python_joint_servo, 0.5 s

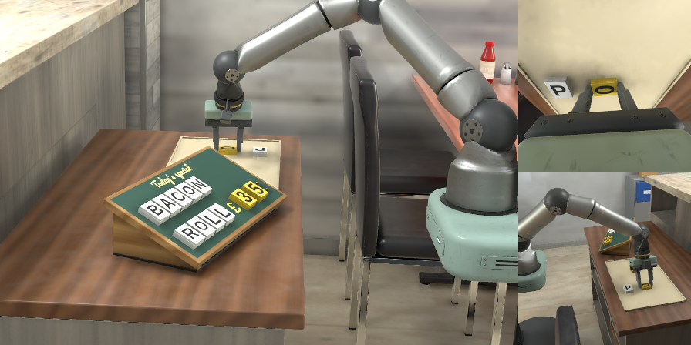R joints 49 50 41 85 -60 60 -82, 590 -310 24, 3 -34 -94, 100 9 0, 43. Torso joints 371. Camera 459 1719 590, 2 -95 -30, -100 -4 3
arm.servo_j([0.859, 0.870, 0.722, 1.490, -1.044, 1.043, -1.424])
arm.gripper.move(0.043)
torso.move(0.371)

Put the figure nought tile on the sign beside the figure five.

arm.servo_j([0.866, 0.774, 0.776, 1.586, -1.020, 1.061, -1.332])
arm.gripper.move(0.034)
torso.move(0.372)
